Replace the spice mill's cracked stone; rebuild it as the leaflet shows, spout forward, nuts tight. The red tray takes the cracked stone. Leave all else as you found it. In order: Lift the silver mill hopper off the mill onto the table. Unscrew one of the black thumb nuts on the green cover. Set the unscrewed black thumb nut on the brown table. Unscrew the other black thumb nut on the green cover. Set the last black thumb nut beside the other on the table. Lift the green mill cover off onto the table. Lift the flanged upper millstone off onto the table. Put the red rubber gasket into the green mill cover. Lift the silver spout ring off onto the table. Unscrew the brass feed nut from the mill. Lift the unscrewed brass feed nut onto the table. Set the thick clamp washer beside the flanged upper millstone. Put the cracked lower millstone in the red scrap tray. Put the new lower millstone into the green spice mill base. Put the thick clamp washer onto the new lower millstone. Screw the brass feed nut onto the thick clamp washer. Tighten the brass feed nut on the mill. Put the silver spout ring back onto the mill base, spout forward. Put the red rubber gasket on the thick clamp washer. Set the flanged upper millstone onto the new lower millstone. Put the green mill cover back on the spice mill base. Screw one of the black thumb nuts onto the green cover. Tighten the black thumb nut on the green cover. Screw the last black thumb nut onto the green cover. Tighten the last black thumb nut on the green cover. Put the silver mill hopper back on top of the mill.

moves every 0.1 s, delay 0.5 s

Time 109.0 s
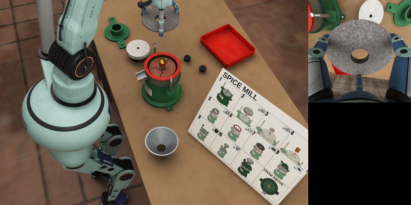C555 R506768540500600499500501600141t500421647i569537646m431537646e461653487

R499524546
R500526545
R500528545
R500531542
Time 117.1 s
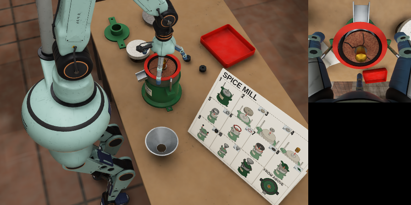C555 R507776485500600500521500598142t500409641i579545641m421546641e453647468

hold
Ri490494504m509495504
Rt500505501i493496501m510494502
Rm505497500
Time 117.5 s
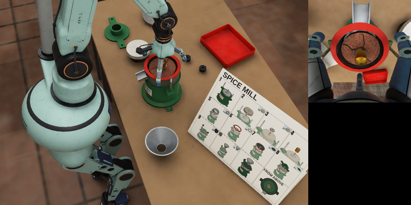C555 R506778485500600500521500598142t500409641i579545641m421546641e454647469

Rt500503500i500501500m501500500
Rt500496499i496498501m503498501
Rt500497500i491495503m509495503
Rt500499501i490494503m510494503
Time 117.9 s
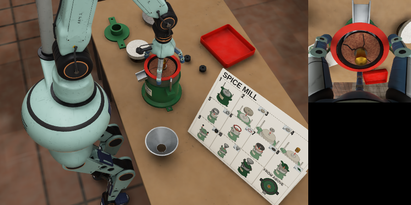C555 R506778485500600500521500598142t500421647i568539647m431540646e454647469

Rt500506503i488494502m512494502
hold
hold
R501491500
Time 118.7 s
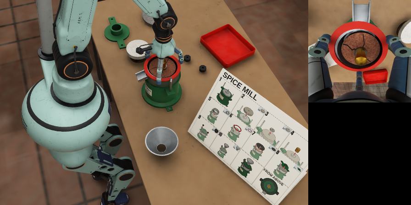C555 R506778485500600500521500598136t500420647i564536647m435536647e454647469

R491472516
R484482529
R478492540
R475500545
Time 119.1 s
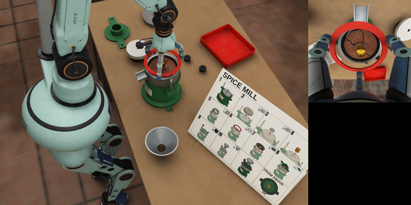C555 R506768485500600500521500598136t500420647i564536647m435536646e448646467

R474505547
R474509546
R474512546
R474514545t500505501m512495502
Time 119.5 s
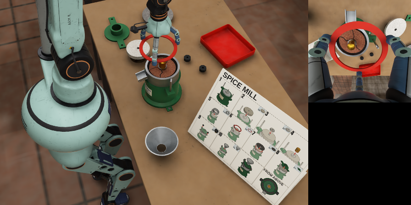C555 R501758494501600500521500598136t500420647i564536647m435536646e439644463

R475516545
R475518544
R475520544
R475521543
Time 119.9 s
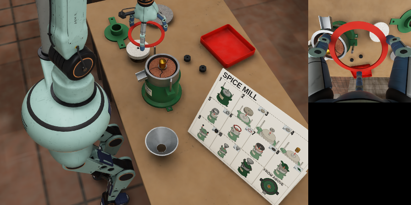C555 R490761514501600499521501598136t500420647i564536647m435536646e442644465

R476522543
R476525542
R477527541
R478530540
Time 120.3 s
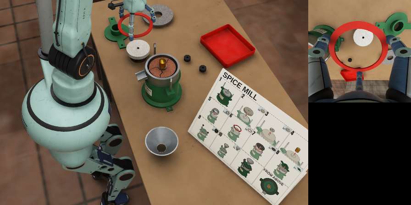C555 R479768534501600499521501598136t500420647i564536647m435536646e448647475

R478532538
R480536536
R483539531
R487540523
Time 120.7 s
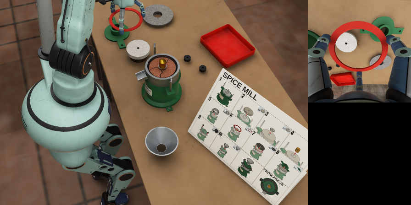C555 R469777552501600499521501598136t500420647i564536647m435536646e452652492

R491539516
R495530508
R498520502
R500510500
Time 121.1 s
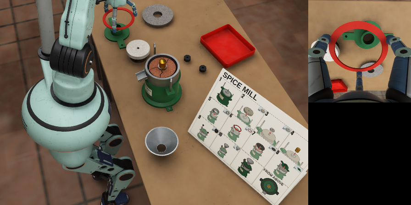C555 R460792569501600499521501598136t500420647i565536647m435536646e453662511

R500503500500500500500
hold
R500500500t500504502m511494503
hold
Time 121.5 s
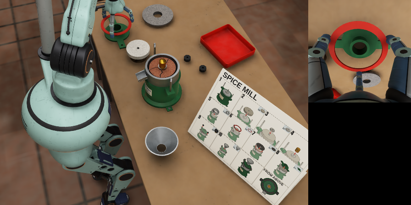C555 R457806575500600500521500598136t500420647i564536647m435536646e453672524

hold
R500508501
R500516502
R500519502
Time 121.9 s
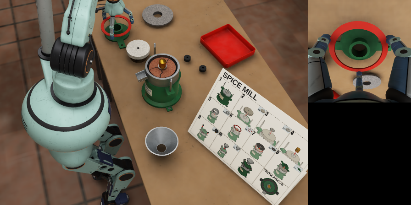C555 R457808575500600500521500598136t500420647i564536647m435536646e453674526

R500518501
R500514500
R499509500
R499504500
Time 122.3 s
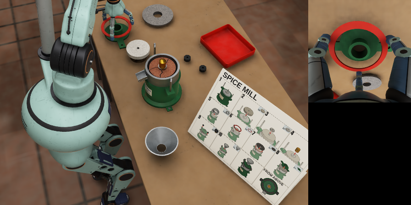C555 R457810575500600500521500598136t500419647i564535647m435535647e453675526

R500502499
hold
hold
R500500500
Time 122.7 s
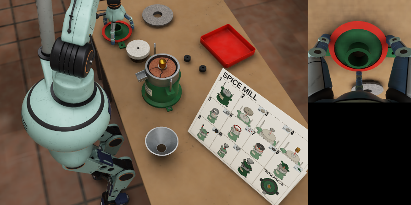C555 R457817576500600500521500598136t500419647i564535647m435535647e454680531

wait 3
Ri491495502m511496502
Rt500502501i496498501m504498501
Rt500499500i501500500m499500500
Rt500497499i502502500m497501500
Rt500495498i504503500m496502500
Rt500495497i508506499m494505499
Rt500499499i506505499
Rt500502501i503503500m498503500
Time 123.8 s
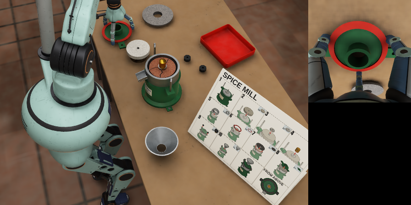C555 R457817576500600500521500598137t500418647i565535646m434535646e454680531

Rm500502500
Rt500502501i499500500
hold
hold
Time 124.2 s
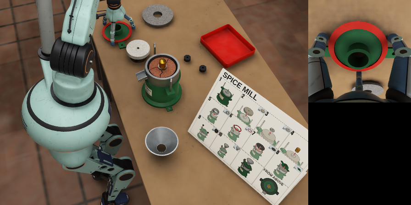C555 R457817576500600500521500598142t500413644i572540646m428539646e454680531

hold
R500492500t500496498i503502498m497502498
R500483500t500493496i507504496m494504496
R500477499
R500474499t500496497
R501468498
R504464494
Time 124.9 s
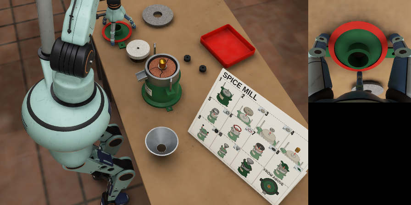C555 R457817576500600500521500598142t500416646i572542646m427542646e454680531

R509462485
R514461476
R518462469
R520467466
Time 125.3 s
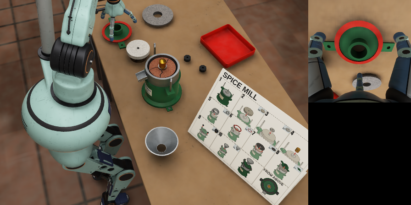C555 R457808575500600500521500598142t500410642i578545642m422545642e453674526

R521470464
R522472461
R522475461
R523477459
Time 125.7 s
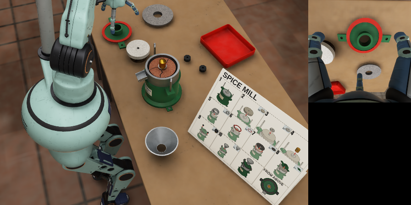C555 R461791569500600500521500598142t500409641i579545642m421546642e452662512

R523480459
R524480458
R525482458
R525484458
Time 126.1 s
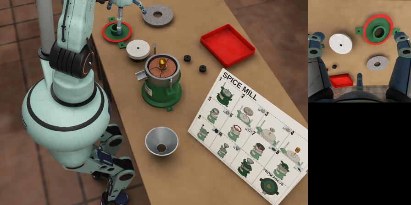C555 R469777553500600501521499598142t500409641i579545642m421546642e453653494

R525485457
R525486456
R526489455
R526492456
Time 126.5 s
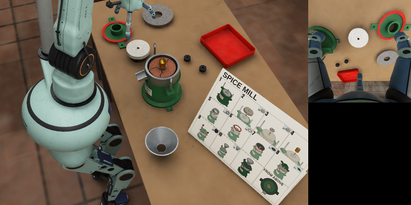C555 R479768534500600501521499598142t500409641i579545642m421546642e449647477

R526495456
R526498455
R524506460
R520512467
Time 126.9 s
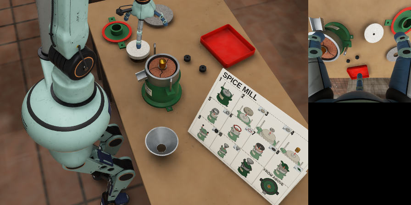C555 R490761515500600501521499598142t500409641i579545642m421546642e443644465

R513515479
R507514490
R502509496
hold
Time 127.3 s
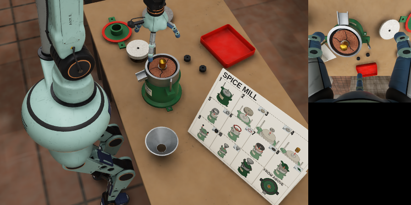C555 R501758495499600501521499598142t500409641i579545642m421546642e439644463

R500501500
hold
hold
hold
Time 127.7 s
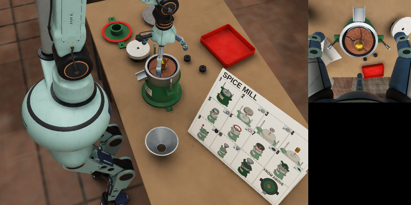C555 R506764486500600501521500598142t500409641i579545642m421546642e444645465

hold
R500506501
R500514502
R501520502
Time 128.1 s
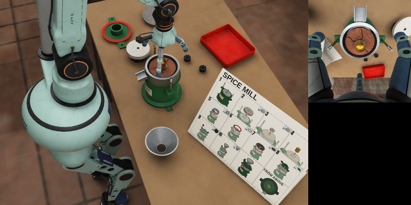C555 R507764485500600500521500598142t500409641i579545642m421546642e444645466

R501523501
R500524500
R499523499
R500518500
R500512500
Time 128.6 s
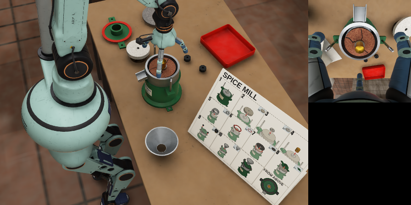C555 R506767486500600500521500598142t500409641i579545642m421546642e447645466

hold
hold
R500500500
hold
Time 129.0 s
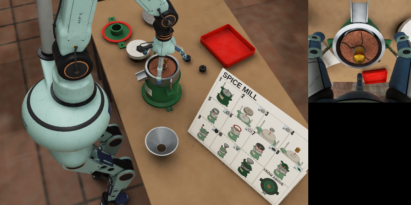C555 R507778486500600500521500598142t500409641i579545642m421546642e455647469

Rt500507504i493496504m506496504
Rt500513506i488493505m511493505
Ri488493504m511493504
Rt500508502i492495502m509495502
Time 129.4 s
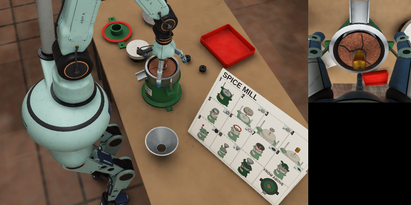C555 R507781486500600500521500598142t500409641i579545642m421546642e458648470

Ri489494501m511494501
Rt500503500i495497500m505497500
Rt500505500i496498500m504498500
Rt500506500i499499500
Rt500507503i486492503m514492503
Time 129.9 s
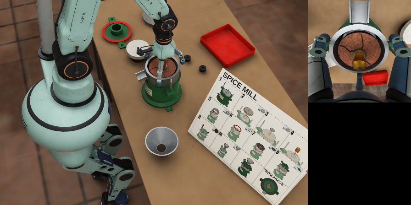C555 R507781486500600500521500598142t500420646i569540646m431540646e458648470

Rt500516504i474485502m526485502
Rt500523504i465480500m534480500
Rt500524503i466481500
hold
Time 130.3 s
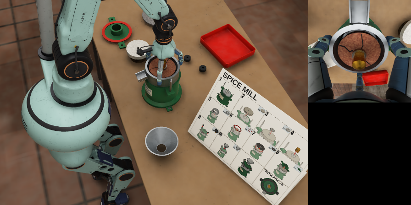C555 R507781486500600500521500598130t500425646i562536646m438536646e458648470

hold
R500490500
R500480500
R500472500
R500466500
R500464500
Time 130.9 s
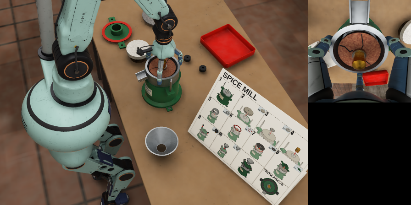C555 R507781486500600500521500598126t500426647i561535647m440535647e458648470

R500465499
R502467496
R504469489
R508475474
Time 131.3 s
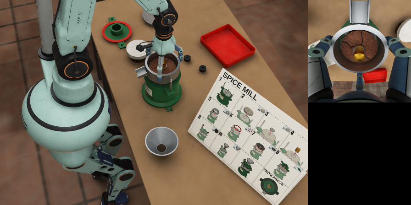C555 R507774486500600500521500598126t500426648i561535647m440535647e451646468

R512480459
R514485451
R515490449
R515496449
